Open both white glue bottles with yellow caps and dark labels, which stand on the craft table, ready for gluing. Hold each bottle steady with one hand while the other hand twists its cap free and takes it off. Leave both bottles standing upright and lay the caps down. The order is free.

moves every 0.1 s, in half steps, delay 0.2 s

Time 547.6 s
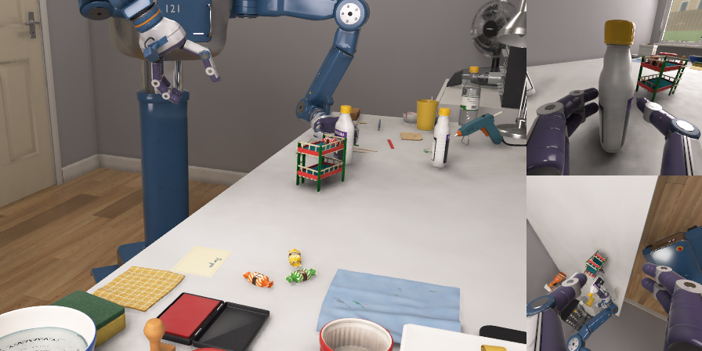C518 R466544541551582526414545524077t500452646i512547647m488547647e407460599 L558594635532514406405500467047t500537646i512473647m488473647e564510686

Lt500494500i500501500m500501500
Lt500493498i500509498m500510498
Lt500485495i500517495m500518495
Lt500479492i500521493m500521493
Lt500478492i500519493
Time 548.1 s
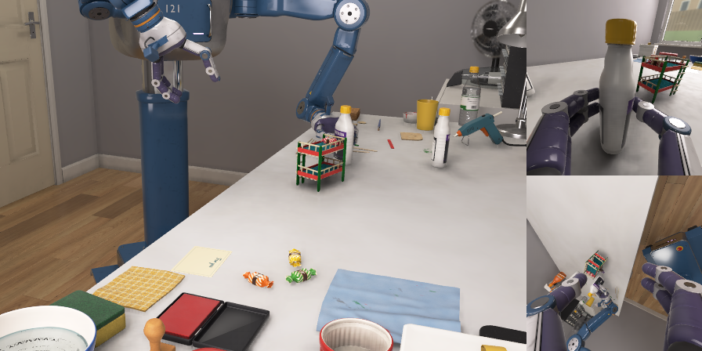C518 R466544541551582526414545524077t500452646i512547647m488547647e407460599 L559594635532514406406500467037t500530646i512477647m488476647e564509686

Lt500476491i500520493m500520493
Lt500476492
hold
L499498506
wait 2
R499498506500502500500
R506494506502508508500 L500488504
R517490507506518517500 L497472505
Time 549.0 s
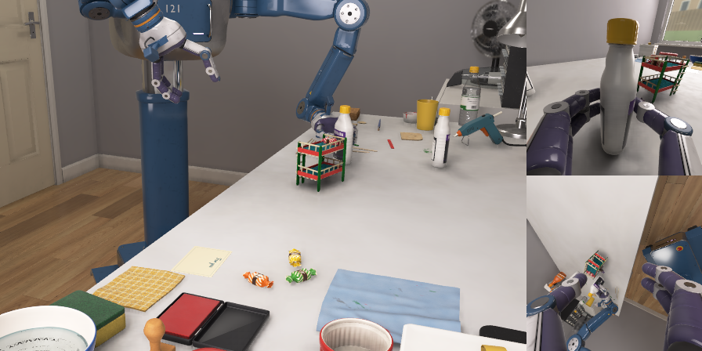C518 R466544541551582526414545524077t500452646i512547647m488547647e407460599 L559594635532514406406500467035t500530645i512477647m488477646e564509686

R534484512509536530500 L490448506501502498500
R551478515510552540500 L475432509
R558476518506562542500 L433442502501510498500
R554480518502562538500 L396464491502518496500
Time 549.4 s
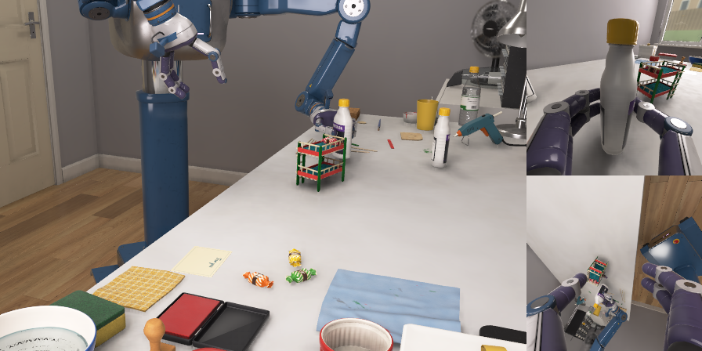C518 R472542542539590521415526547078t500452646i512547647m488547647e415459603 L556585635532515406405500467035t500530645i512477647m488477646e567503702

R540486510499550527500 L387478465505522496500
R525492505499534515500 L395484442506524494500
R509496505499518506500 L405484427506528494500
L406482418504530493500
